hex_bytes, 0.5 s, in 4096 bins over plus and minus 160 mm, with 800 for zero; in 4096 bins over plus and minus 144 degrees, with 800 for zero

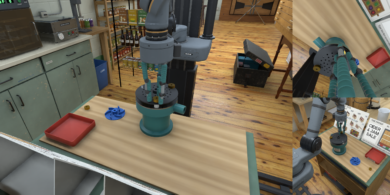R 29 320 521, 1 100 -1, -43 0 -90, 33. Base. Camera 1334, -1 52 85, 100 2 0

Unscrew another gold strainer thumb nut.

8008008007FD7FDB8ABD4800800800
